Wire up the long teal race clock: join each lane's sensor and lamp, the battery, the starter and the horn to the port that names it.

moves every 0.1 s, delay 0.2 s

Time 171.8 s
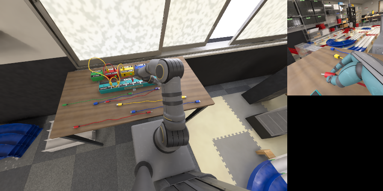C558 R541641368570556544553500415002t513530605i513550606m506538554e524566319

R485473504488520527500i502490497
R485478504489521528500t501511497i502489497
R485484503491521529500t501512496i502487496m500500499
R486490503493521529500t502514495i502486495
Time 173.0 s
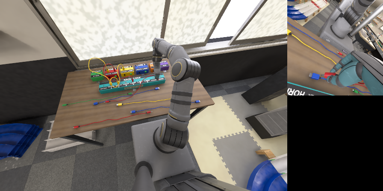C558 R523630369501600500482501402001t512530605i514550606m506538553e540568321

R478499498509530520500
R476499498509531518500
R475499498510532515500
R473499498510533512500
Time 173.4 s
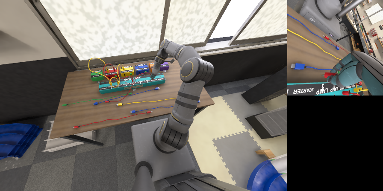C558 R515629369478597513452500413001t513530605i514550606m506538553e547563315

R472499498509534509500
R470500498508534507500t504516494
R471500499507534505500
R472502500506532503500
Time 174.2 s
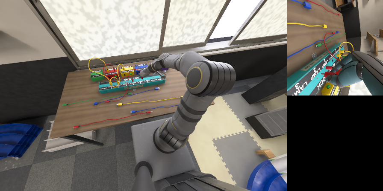C558 R496629371484587547405500469001t514530605i514550606m506538553e542549293

R493514516t501514495i502486495
R496512514t501512496i502487496
R498508508t500511496i501489496
Rt500508498i501491497
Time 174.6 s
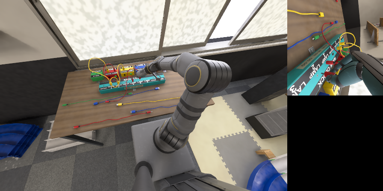C558 R493634375489586549402500479001t515530605i513550606m506538553e542550296

R500501501
Rm500500501
hold
hold
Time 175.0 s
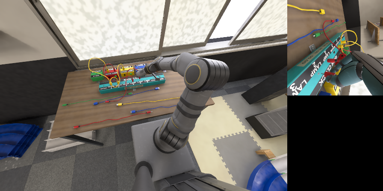C558 R492635377489586550402500479002t515530605i513550606m506538553e543551299

hold
R500502500502500499500
R500504500504500498500
R500504500
R500504501503500499500
R500504501
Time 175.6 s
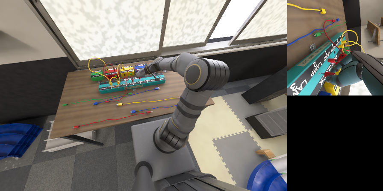C558 R492636377490585551402501479002t515530605i513550606m506538554e543551299

R500504501
R500505500t499509497
R500505500
hold
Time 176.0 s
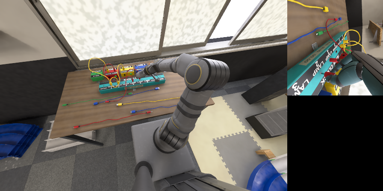C558 R492637377491584553402503479002t515530605i513550606m506538554e544552299

hold
Rt501510497i502489497
Rt501511496i502488496
Rt501513496i502486495m500500499
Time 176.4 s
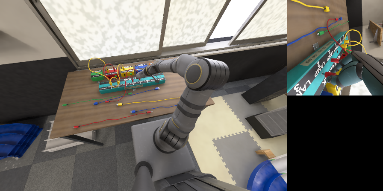C558 R492638377491584553402503479002t513530605i513550606m506538554e544552300

Rt502514495i503485494
R501502501t502515495i503484494
R501504501
R501505501
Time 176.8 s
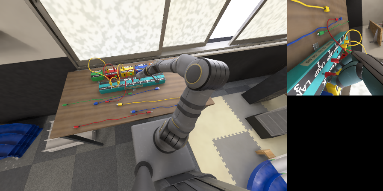C558 R492638377491584553402503479001t513530605i513550606m506538553e544552300

R501506501i502485495
hold
R501503501
hold
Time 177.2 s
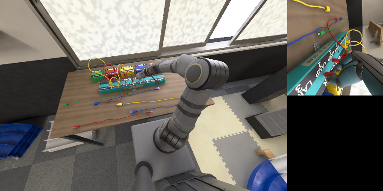C558 R492639377491584553402503479001t513530605i514550606m506538553e544552301

hold
R502507501t503521491i503478490
R502511501t505530485i506469483
R503514501i506469482
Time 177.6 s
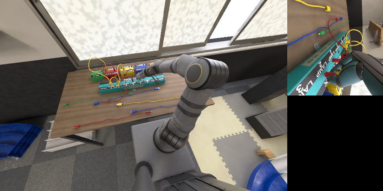C558 R492640377491584553402503479001t513530605i514550606m506538553e545553301

R503516502t506530485
R503513503
Rt505531484i506470483
hold
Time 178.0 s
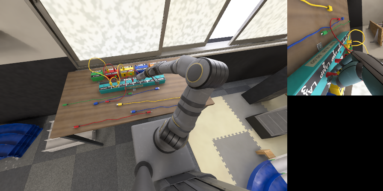C558 R492642377490584554402502479000t511531604i513550606m506538553e546554303

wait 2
R501504501t503516494i503483494
R501500500t500499500i500499500
Ri500501500
Rt501498500
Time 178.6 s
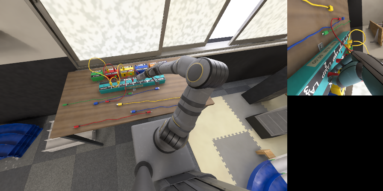C558 R493643377490584554402502479000t510532604i513551606m506538553e546554303

Rt501498500i500501499
Rt501497500i500501499
Rt501491500i500507499m500499503
Rt501491500i500508499m500498504
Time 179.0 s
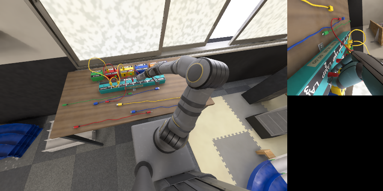C558 R493643376491584553402503479004t510529604i513554606m506538553e546554302

R500499500t502494500i500504500m500499506
Rm500500505
Rt501499500i500498500m500501505
hold
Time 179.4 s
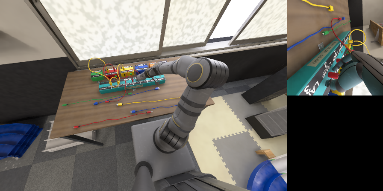C558 R493643376491584553402503479015t511521604i513561605m506536557e546554302

R501498498i500499500
R502494495
R503485489
R504475483
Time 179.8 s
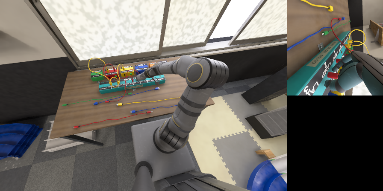C558 R493642376491584553402503479015t512520604i513559605m506537562e546553302

R504468479
R505466477
R505464478
R505462481
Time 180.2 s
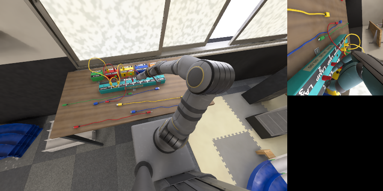C558 R494635371491584554402503479015t512520604i513559605m506537562e542549293

R503464485
R502470490
R501481495
R501490499
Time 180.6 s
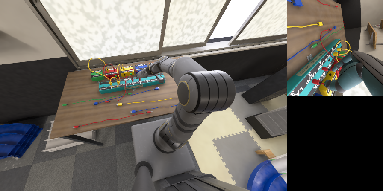C558 R496623364491584554402503479015t512520604i513559605m506537562e530544279

hold
hold
hold
hold
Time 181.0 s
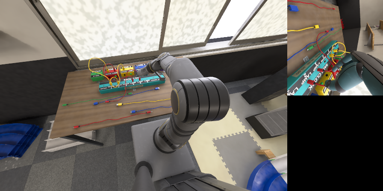C558 R496618363491584553402503479015t512520604i513559605m506537562e526544275

hold
hold
R500501501
hold
hold
R501500501
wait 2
B499503500
B496512500
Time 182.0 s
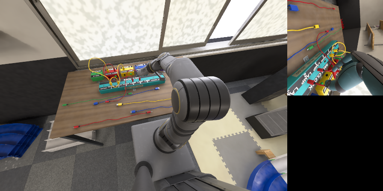C558 R496618363491584553402503479015t512520604i513559605m506537562e527544275

B492525500
B489539500
B485549501
B483557501
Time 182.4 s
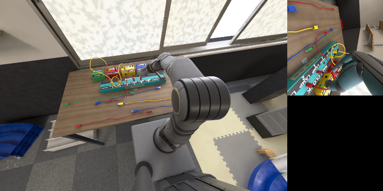C558 R495618363491584553402502479015t512520604i513559605m506537562e526544275

B481561500
B481563500
B482560501
B484554501
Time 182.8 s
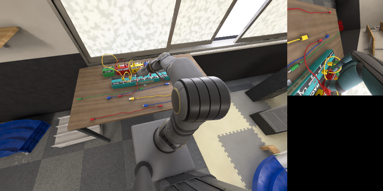C558 R496618363491584553402503479015t512520604i513559605m506537562e527544275

B486545500
B490534500
B494520500
hold
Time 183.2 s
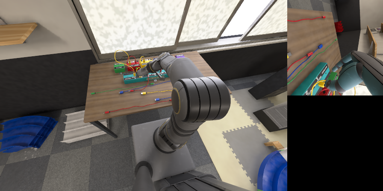C558 R496618363491584553402503479015t512520604i513559605m506537562e527544275

hold
hold
hold
hold
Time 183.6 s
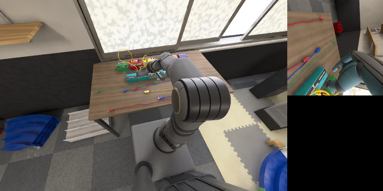C558 R496618363491584553402503479015t512520604i513559605m506537562e527544275

hold
R500502501493502499500
R500505502485505498500
R500509503476509496500
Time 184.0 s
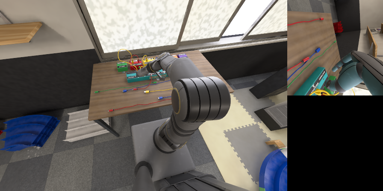C558 R496618363491584553402503479015t512520604i513559605m506537562e527544275

R501513504471512496500
R501515504468514497500
R501517504468517498500
R501517503469519500500
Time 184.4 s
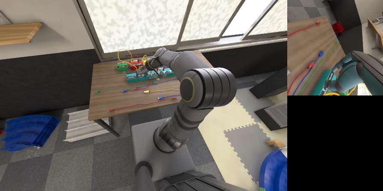C558 R496622363499596529401502488015t512520604i513559605m506537562e534545283

R501517503470522501500
R502517503472524503500
R502516503474526505500
R503516502476528507500
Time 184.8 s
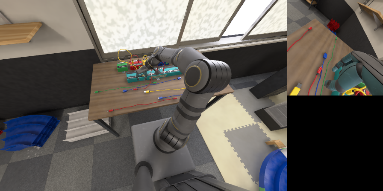C558 R496628363501600492401501511015t512520604i513559605m506537562e542550296

R503514501478529509500
R503514501480530510500
R504514501482531511500
R504514500484532512500
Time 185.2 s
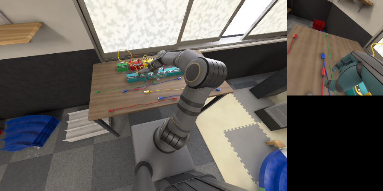C558 R496633363485593467409501542015t512520604i513559605m506537562e545554302

R504513500485532513500
R504513499487532514500
R504513499488533515500
R504514498491533515500
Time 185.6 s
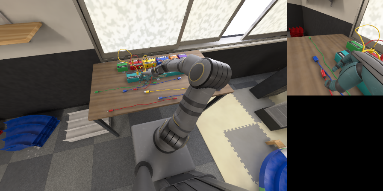C558 R497637362459582460431500572015t512520604i513559605m506537562e549555302

R504514498492533515500
R504514497494533516500
R503514497495532516500
R503513496497529515500
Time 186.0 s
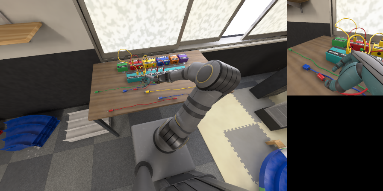C558 R497641362432568473463500593015t512520604i513559605m506537562e554555300

R502511497498524512500
R502507498499516507500
R501504500
hold
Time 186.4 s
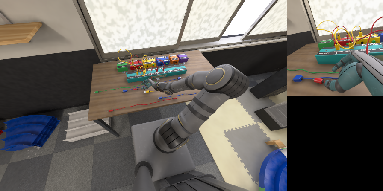C558 R497645362416554496495500600015t512520604i513559605m506537562e562558298

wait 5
R499499500
hold
hold
hold
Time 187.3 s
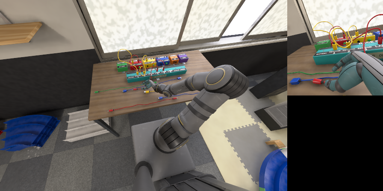C558 R497646362415553499499500600015t512520604i513559605m506537562e563559299

hold
R491505501500498500500t500501500i500498500
R481511500500496501500t501504499i501496499e506514517
R473515500500494501500t500501500i500498500e505519524
R473515500500494500500t500501500i500499500e502518524
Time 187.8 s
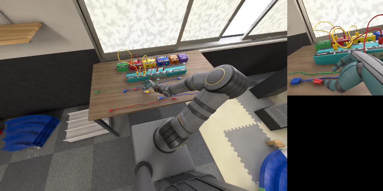C558 R497646362415553499499500600015t512520604i513559605m506537562e562559299

R476513500500496500500t500505499i500494499m500500499e498515521
R479511499500497500500t500500501i499500500m499500500
R487508496t500504499i500496499
R494504494t500499501i500501501m500500501
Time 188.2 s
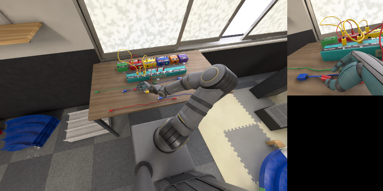C558 R488651361415553493492500600011t513523604i513555605m506537562e564565307

R499502492t500503500i500498500
R500501493t501507498i501493498m500500498
R500504497t500499500i500501500m500500501
R500507501m500500501
